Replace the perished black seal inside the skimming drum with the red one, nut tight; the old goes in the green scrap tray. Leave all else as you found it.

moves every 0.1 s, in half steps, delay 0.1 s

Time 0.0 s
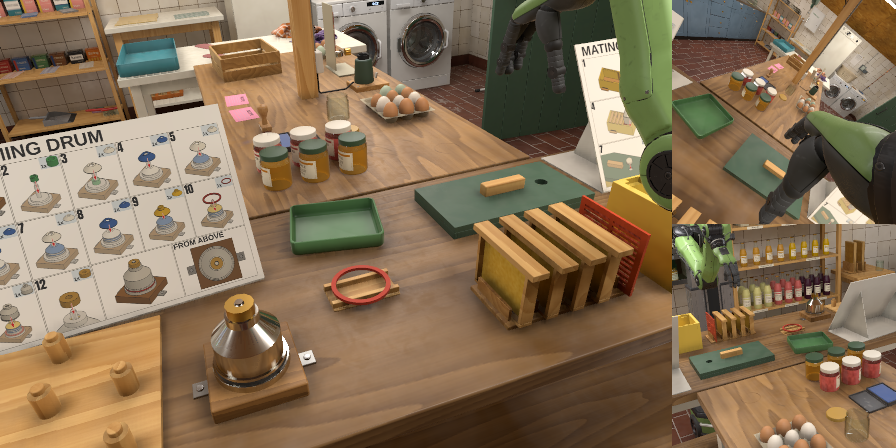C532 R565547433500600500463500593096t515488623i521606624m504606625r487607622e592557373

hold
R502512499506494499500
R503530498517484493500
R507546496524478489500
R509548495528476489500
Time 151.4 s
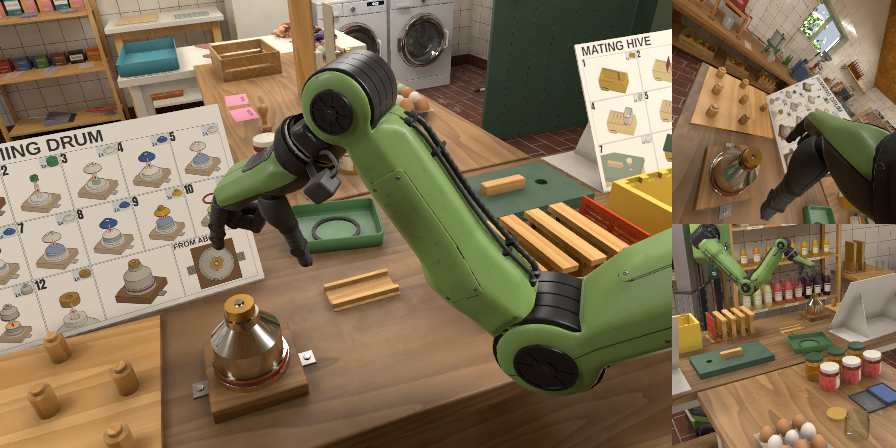C532 R472571369494597524403488523064t515493624i515601625m506543575r490541566e543581337

R550468515534486508500
R551466517535488510500
R551466517533492509500
R549468518531494510500
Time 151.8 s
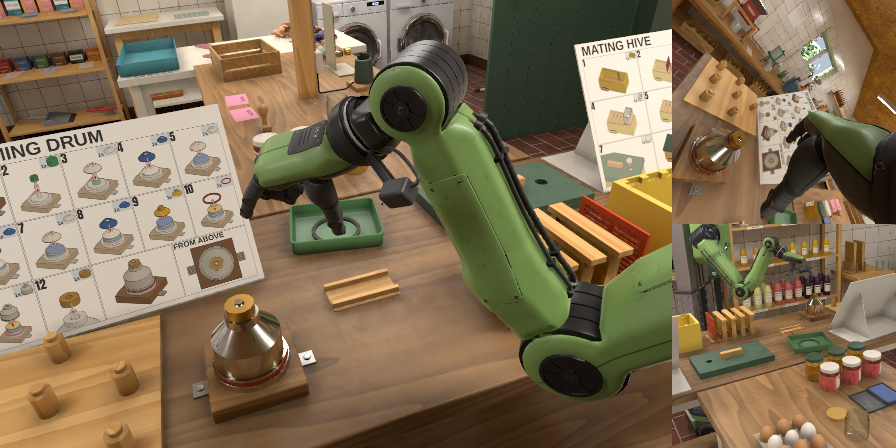C532 R482563373484587546403477510064t515493624i515601625m506543575r490541566e551586339

R541474516526496509500
R532480512520498507500
R518488508511500503500
hold
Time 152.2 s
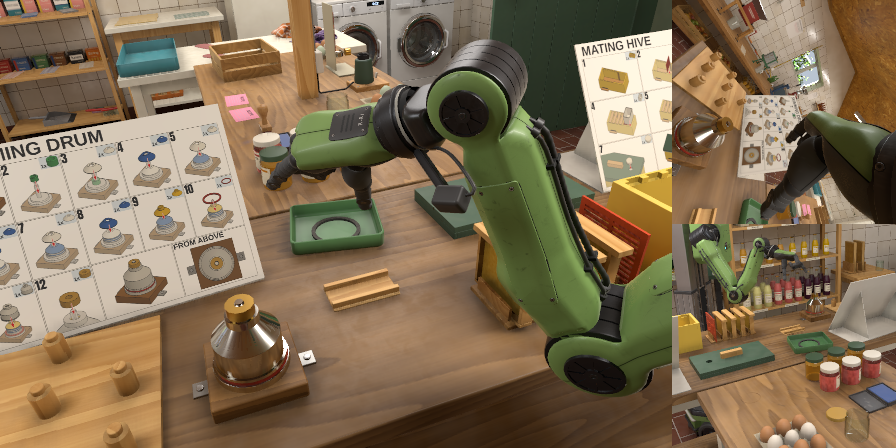C532 R489559376479579558404471505064t515493624i515601625m506543575r490541566e558588342

hold
R500500500500500500500
R500500500
hold
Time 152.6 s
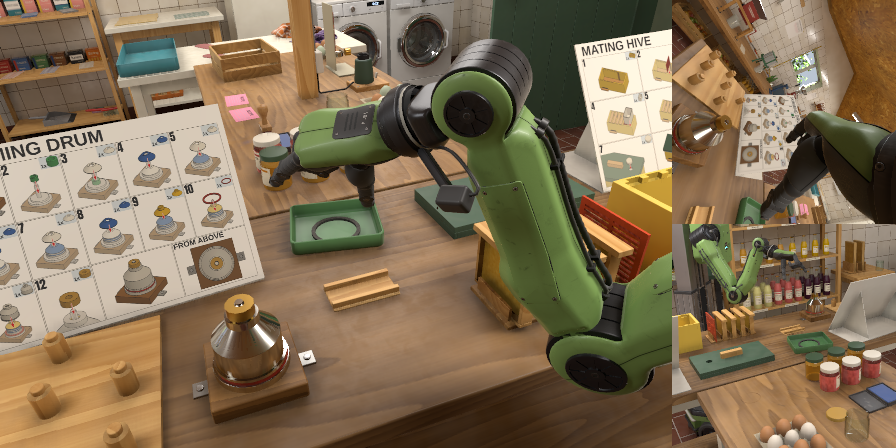C532 R489559376479579558404471505064t515493624i515601625m506543575r490541566e558588342

hold
hold
hold
hold
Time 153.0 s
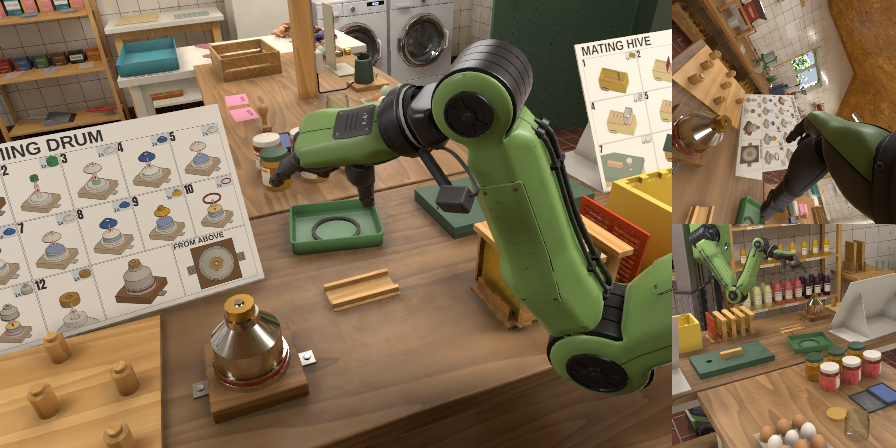C532 R489559376479579558404471505064t515493624i515601625m506543575r490541566e558588342

hold
hold
hold
hold
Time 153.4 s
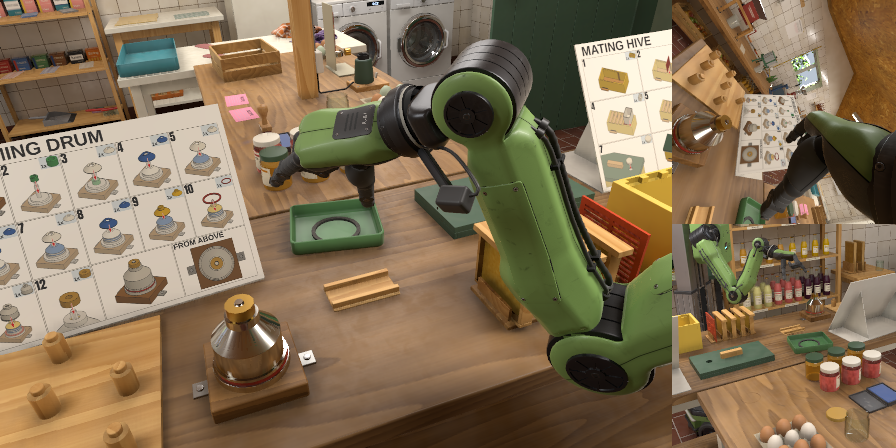C532 R489559376479579558404471505064t515493624i515601625m506543575r490541566e558588342

done
